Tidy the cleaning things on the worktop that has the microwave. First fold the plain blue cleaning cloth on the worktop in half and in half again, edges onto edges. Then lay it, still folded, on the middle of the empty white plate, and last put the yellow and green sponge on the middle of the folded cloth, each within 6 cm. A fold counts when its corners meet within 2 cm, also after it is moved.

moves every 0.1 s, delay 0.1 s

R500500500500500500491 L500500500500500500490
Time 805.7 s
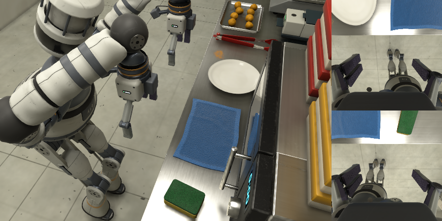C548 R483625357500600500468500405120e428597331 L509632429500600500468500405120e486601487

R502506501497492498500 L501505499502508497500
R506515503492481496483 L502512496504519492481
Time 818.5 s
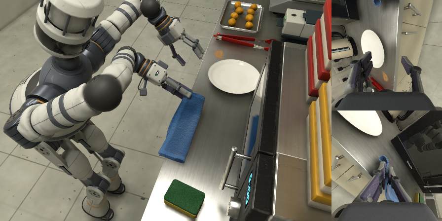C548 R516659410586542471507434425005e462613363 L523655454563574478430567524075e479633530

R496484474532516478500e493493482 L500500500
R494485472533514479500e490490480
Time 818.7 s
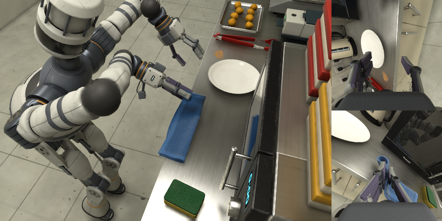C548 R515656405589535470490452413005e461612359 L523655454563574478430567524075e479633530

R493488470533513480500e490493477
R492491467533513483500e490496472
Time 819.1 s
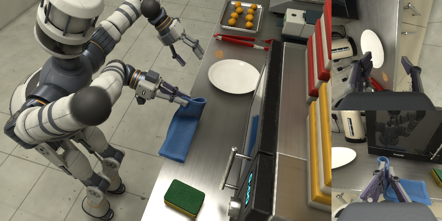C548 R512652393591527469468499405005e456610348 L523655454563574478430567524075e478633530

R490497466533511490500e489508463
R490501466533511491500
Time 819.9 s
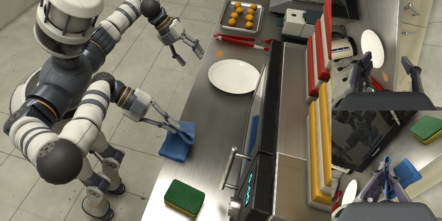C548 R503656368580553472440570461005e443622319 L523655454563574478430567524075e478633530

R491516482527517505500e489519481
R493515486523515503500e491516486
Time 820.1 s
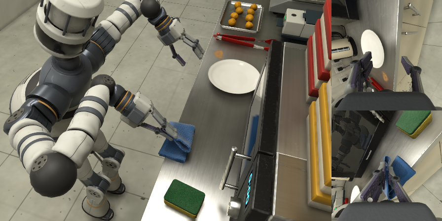C548 R501659365576559474435572476005e441626315 L523655454563574478430567524075e478633530

R494513491518514501500
R496508495511509500500
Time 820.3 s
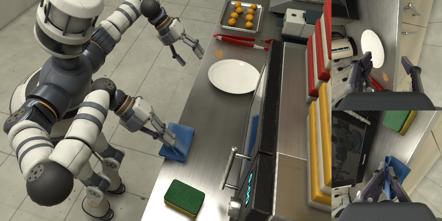C548 R500661363573563475433574492005e439628313 L523655454563574478430567524075e479633530

hold
hold
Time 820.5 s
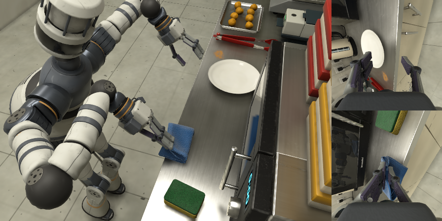C548 R500662363573564475433574497005e439629312 L523655454563574478430567524075e479633530

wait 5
R499501500501501500500
R497505499507505501500e509522498
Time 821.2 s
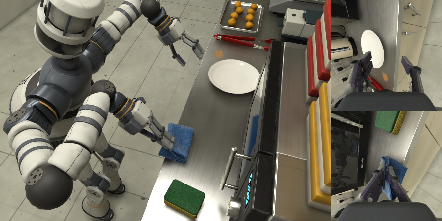C548 R500662363573564475433574497005e439629312 L523655454563574478430567524075e479633530

R496508499513510501500e522555500
R496509497514512501500e528571506
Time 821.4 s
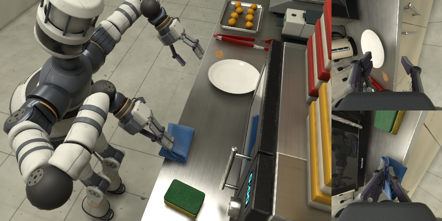C548 R499663363571566476433574504005e442637312 L523655454563574478430567524075e479634530

R498507496511510500515e520556509
R499505498506506500500e511531507
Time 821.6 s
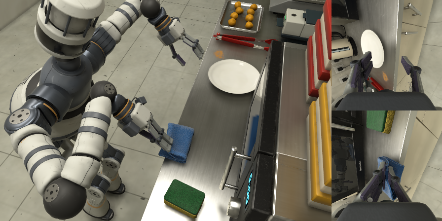C548 R498664362569569477433573516005e447650313 L523655454563574478430567524075e479633530

R500502499
hold
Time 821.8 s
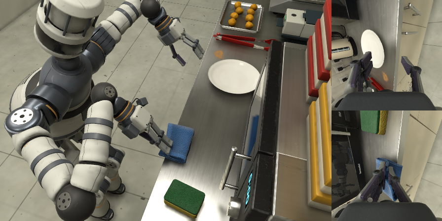C548 R498665362568570477433572520008e448652314 L523655454563574478430567524075e479633530

hold
hold
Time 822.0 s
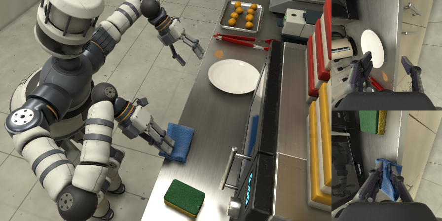C548 R498665362568569477434572520020e448652314 L523655454563574478430567524075e479633530

hold
hold
R488497504496493509500e497481499
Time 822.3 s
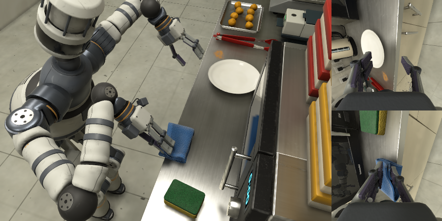C548 R498665362568569477434572520020e448652314 L523655454563574478430567524075e479633530

R478492505490485517512e491462496
R482482493483479517500e479453490
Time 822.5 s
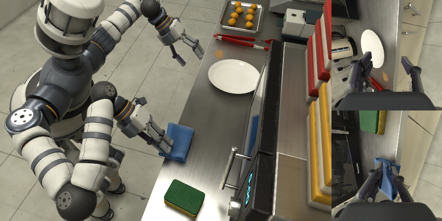C548 R494664363563575478425566510020e446646313 L523655454563574478430567524075e479633530

R496476478479477511524e467458483 L499501497
R505477469477476506500e460467481 L493503479500500499500
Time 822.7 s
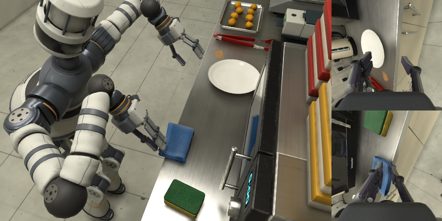C548 R493660359560577477420559490020e441637311 L523655454563574478430567524075e479633530

R507482466476475504536e458475482 L486504459499500498497
R507488467476475503500e464488485 L482505447499500497500
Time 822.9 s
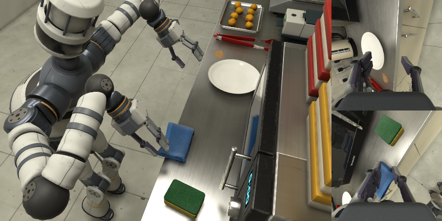C548 R494656353562575475422553468052e433632308 L521656447564574478430568524075e483629525

R507490466476475503516e470501486 L482506444499500498496
R508491467476475503500 L481507445499501498500
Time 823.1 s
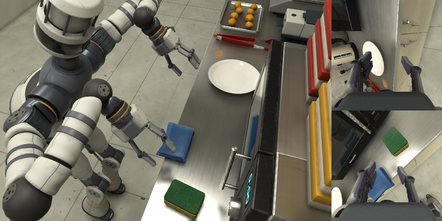C548 R496654347564572474428545447066e427631305 L517657436566572478432569523072e488622515

R508491467475475503513 L481507445499501498500e522475439
R507494468475476503500 L481507445499501497500e518479437
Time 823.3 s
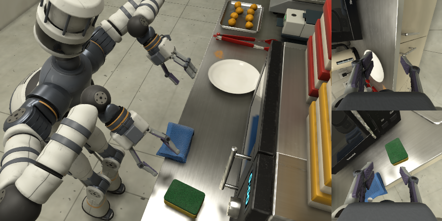C548 R498652338567569474441529425079e422633303 L512659423567571478433570523071e492616504

R507498468475476502513 L481506444498501497497e512482434
R507508468476476502500 L481506444e506484434
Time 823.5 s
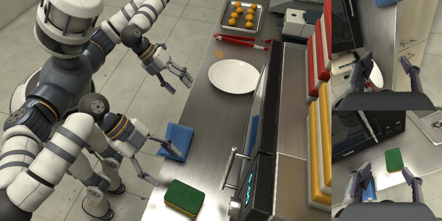C548 R499652334570567474450519415088e417636301 L510660415568570477434572523068e495613490

R506517470478477503500 L481506444498500498500e502489434
R504515481485485502500 L481506445498500498500e497492435
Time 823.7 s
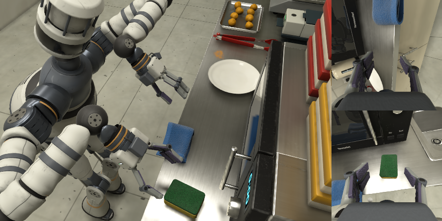C548 R500654328572564475464504407090e411639299 L506661404569569477435573522068e495610477

L481507445498501497500e492496437
L481506444e488499439
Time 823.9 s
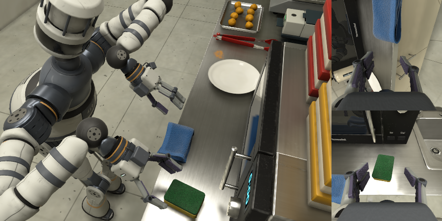C548 R500656326573563475469498405090e409641298 L502663393570567477436574522068e494609464

L482507446499501497497e485503442
L483509449498501496500e483505447
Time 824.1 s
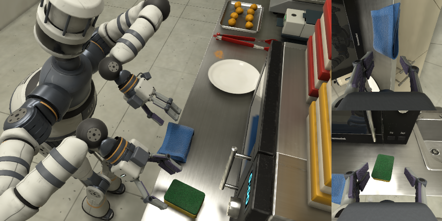C548 R500656326573563475469498405090e409641298 L497664380572566477438575522068e491609453

L485513454497501493500e482508452
L488518461496501491500e482512456
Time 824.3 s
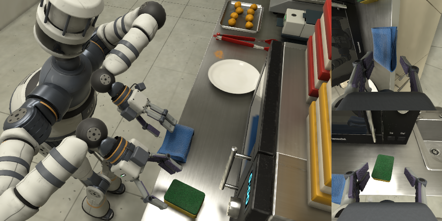C548 R500656326573563475469498405090e409641298 L495666374574563476440577521067e487611443

L490520469495501489500
L494514481
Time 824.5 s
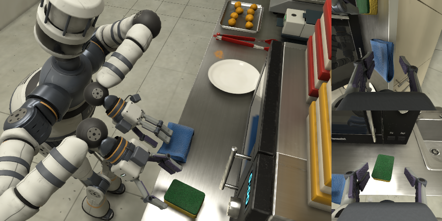C548 R500656326573563475469498405090e409641298 L493671367578557474446582519065e483613435

hold
hold
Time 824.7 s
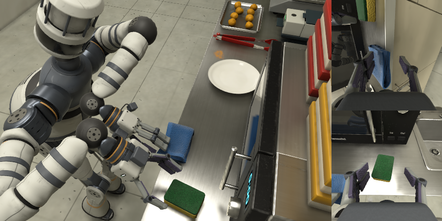C548 R500656326573563475469498405090e409641298 L492672365579555473448584518065e482614432

hold
hold
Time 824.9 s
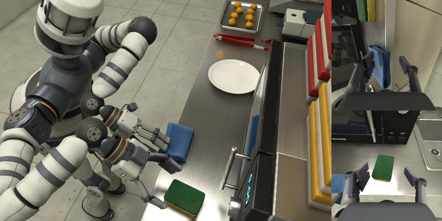C548 R500656326573563475469498405090e409641298 L492672365579555473448584518065e482614433

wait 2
L508501497
L515502495
